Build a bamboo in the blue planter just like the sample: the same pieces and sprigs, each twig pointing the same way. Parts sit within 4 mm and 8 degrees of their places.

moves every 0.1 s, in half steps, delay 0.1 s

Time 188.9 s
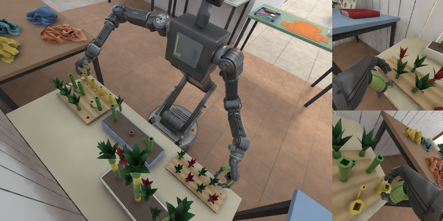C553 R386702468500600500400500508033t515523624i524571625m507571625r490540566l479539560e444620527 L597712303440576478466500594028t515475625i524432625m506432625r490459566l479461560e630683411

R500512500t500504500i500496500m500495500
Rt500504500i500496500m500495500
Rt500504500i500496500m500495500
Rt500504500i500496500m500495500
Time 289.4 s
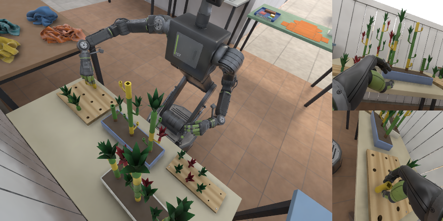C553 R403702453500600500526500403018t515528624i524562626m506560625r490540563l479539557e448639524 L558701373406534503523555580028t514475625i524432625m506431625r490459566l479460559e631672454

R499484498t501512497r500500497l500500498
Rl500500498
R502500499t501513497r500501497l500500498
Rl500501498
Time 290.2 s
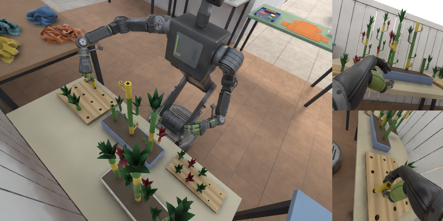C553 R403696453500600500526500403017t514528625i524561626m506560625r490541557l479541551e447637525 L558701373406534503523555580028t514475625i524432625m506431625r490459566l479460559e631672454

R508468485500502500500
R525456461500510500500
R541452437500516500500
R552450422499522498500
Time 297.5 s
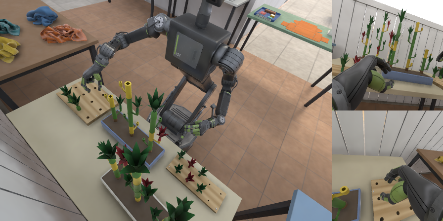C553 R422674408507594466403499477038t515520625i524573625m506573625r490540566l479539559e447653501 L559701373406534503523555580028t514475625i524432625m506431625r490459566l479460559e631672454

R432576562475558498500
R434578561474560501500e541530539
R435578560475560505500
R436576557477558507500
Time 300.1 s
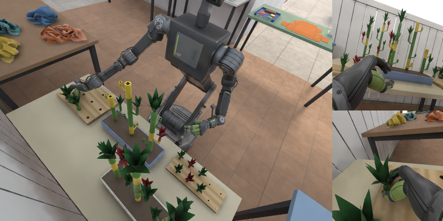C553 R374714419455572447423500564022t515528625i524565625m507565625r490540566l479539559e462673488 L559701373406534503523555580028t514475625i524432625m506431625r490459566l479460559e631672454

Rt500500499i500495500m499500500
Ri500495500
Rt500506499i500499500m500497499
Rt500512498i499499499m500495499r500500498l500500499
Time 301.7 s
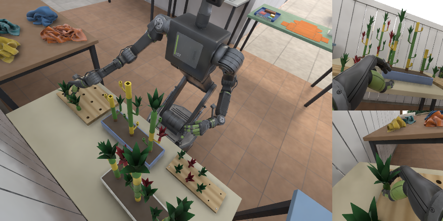C553 R374706419456572447423500564017t515531625i523562626m506564626r490541558l479540553e460671490 L559701373406534503523555580028t514475625i524432625m506431625r490459566l479460559e631672454

R540446526500494500500
R558428522500486500500t500511497r499501499
R569418502502476499500t500512496i499495498m500493497l500500499e493478566
R577416482502466499500t500513496i499494498e485470554
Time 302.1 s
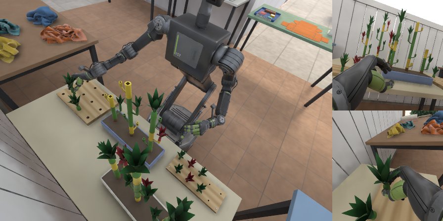C553 R383695424458572445420500560017t515531625i523562626m506564626r490542557l478541552e461670501 L558701373406534503523555580028t514475625i524432625m506431625r490459566l479460559e631672454

R579416470503460500500m500492497r500501499e484470543
R581418466501460502500e482468531
R581418463500460500500e477466522
R580418464502458499500
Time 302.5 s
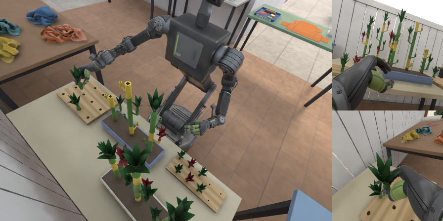C553 R403674418476573435406499534017t515531625i523561625m507564625r490543556l478541551e458664511 L559701373406534503523555580028t514475625i524432625m506431625r490459566l479460559e631672454

R578418463502458499500
R578418463500460500500
R580418461500460500500
R580418461500458500500
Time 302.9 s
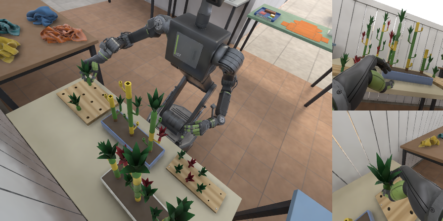C553 R421656410496573432400499504017t515531625i523561625m507564625r490543556l478541551e452657511 L559701373406534503523555580028t514475625i524432625m506431625r490459566l479460559e631672454

R580418461500458500500
R580418464500458500500
R581418463500458500500
R580418461500460500500
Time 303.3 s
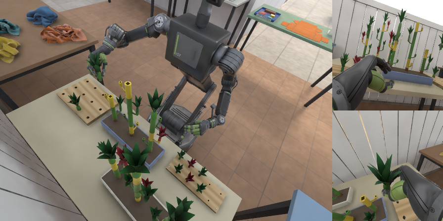C553 R440638402517574435404498473017t515531625i523561625m507564625r490543556l478541551e446652502 L559701373406534503523555580028t514475625i524432625m506431625r490459566l479460559e631672454

R579418460500460500500
R579418460500460500500
R574418454501460502500
R566420445501460502500
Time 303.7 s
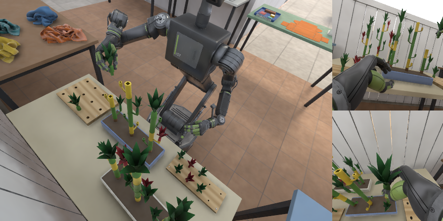C553 R458620394535574443416498446017t515531625i523561625m507564625r490543556l478541551e440644484 L559701373406534503523555580028t514475625i524432625m506431625r490459566l479460559e631672454

R554422431500464500500
R539426422500468500500t501511497i500496499m499494498
R525440424498478501500t501512497i500495499m499493498
R511454433497490500500t501513496i499495498
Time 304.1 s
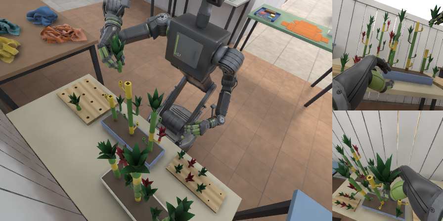C553 R469603379548575455433498426017t515531625i524561625m506564626r490543556l478541551e440631461 L559701373406534503523555580028t514475625i524432625m506431625r490459566l479460559e631672454

R503470451499496498500
R500482469
R499494483t500510497
Rt500508498i500496499m500494498
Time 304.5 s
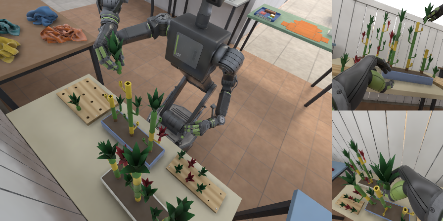C553 R470597369550575457436498423016t515532624i523561625m506564626r490543556l478541551e443624451 L559701373406534503523555580028t514475625i524432625m506431625r490459566l479460559e631672454

hold
Rt500509498
hold
hold
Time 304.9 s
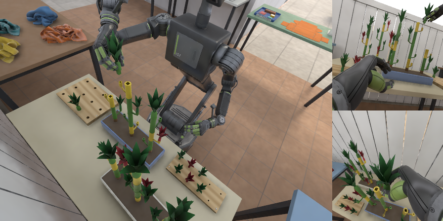C553 R470597369550575456435498424017t515531625i524561625m506564626r490543556l478541551e443624451 L559701373406534503523555580028t514475625i524432625m506431625r490459566l479460559e631672454

R512502490500500503500
R524502479501500504500
R534504472502498506500
R534506469504498507500
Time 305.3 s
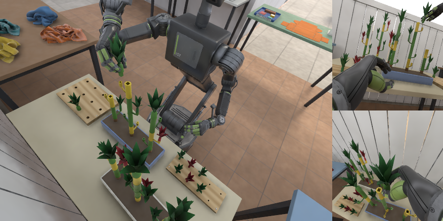C553 R473597366548576456436497424017t515531625i524561625m506564626r490543556l478541551e444623448 L559701373406534503523555580028t514475625i524432625m506431625r490459566l479460559e631672454

R531506471
R523504478503500503500
R514508488
R506512495
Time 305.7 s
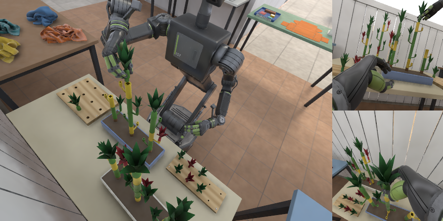C553 R479598361546579459436497423017t515531625i524561625m506564626r490543556l478541551e447621442 L559701373406534503523555580028t514475625i524432625m506431625r490459566l479460559e631672454

R502516499
R500516500
R500514500
R500512500
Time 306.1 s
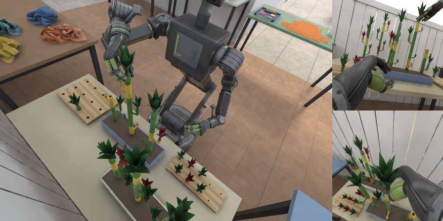C553 R480601360546579459436497423017t515531625i524561625m506564626r490543556l478541551e448622442 L559701373406534503523555580028t514475625i524432625m506431625r490459566l479460559e631672454

hold
hold
hold
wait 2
R500510503
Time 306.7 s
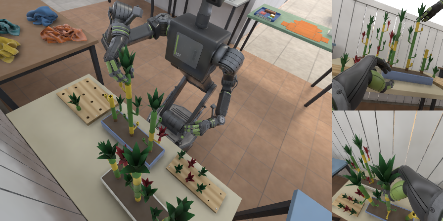C553 R480602360546579459436497423017t515531625i524561625m506564626r490543556l478541551e448624443 L559701373406534503523555580028t514475625i524432625m506431625r490459566l479460559e631672454

R500516503
R500518500
R500514500t500507498i499497499m500495498
R500510500t500502500i500499500m500498500
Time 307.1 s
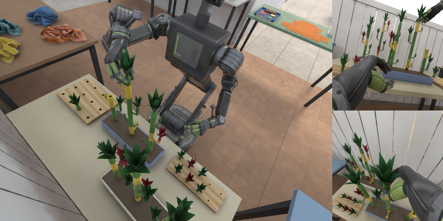C553 R480605360546579459436497423017t515531625i524561625m506564626r490543556l478541551e448625444 L559701373406534503523555580028t514475625i524432625m506431625r490459566l479460559e631672454

Rt500499500i500501500m500501500
Rt500497500i500503500m500504500
Rt500495500i500505500m500506500
Rt500489499i500511500m500510499r500498503l500500503
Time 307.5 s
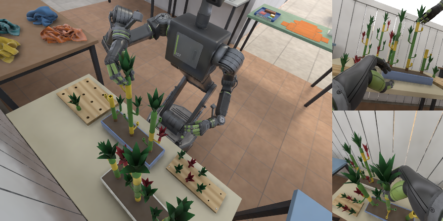C553 R480606360546579459436497423020t515529625i524562625m506566626r490543556l478541551e448626444 L559701373406534503523555580028t514475625i524432625m506431625r490459566l479460559e631672454

Rt500492499i500509500m500506499r500497504l500499503
Rt500496499r500498506l501498506
Rm500499500l501499504
Rl500500503
